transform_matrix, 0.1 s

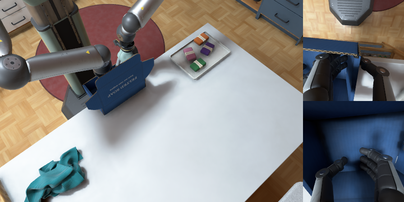R 421 -39 841, 0 0 -100, 3 100 0, 31, tips 0 -25 145, 23 24 147, 0 24 147, -23 24 146. L 365 103 848, 0 -8 -100, 2 100 -8, 21, tips 0 18 143, 23 -22 146, 0 -22 146, -23 -22 146. Base. Camera 1003 -242 1841, -39 28 -88, 64 77 -4
right matrix: -1.000 0.029 0.004 0.421 0.029 1.000 0.003 -0.039 -0.004 0.003 -1.000 0.841; gripper: 0.031; thumb: 0.000 -0.025 0.145; index: 0.023 0.024 0.147; middle: 0.000 0.024 0.147; ring: -0.023 0.024 0.146
left matrix: -1.000 0.019 0.005 0.365 0.019 0.997 -0.076 0.103 -0.006 -0.076 -0.997 0.848; gripper: 0.021; thumb: 0.000 0.018 0.143; index: 0.023 -0.022 0.146; middle: 0.000 -0.022 0.146; ring: -0.023 -0.022 0.146
base: 0.000 0.000 0.000

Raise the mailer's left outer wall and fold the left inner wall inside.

right matrix: -1.000 0.029 0.009 0.420 0.029 1.000 -0.002 -0.042 -0.009 -0.001 -1.000 0.832; gripper: 0.033; thumb: 0.000 -0.026 0.145; index: 0.023 0.019 0.147; middle: 0.000 0.025 0.147; ring: -0.023 0.024 0.147
left matrix: -1.000 0.020 0.003 0.365 0.019 0.997 -0.075 0.105 -0.005 -0.075 -0.997 0.848; gripper: 0.006; thumb: 0.000 0.005 0.139; index: 0.023 -0.012 0.144; middle: 0.000 -0.013 0.144; ring: -0.023 -0.013 0.144
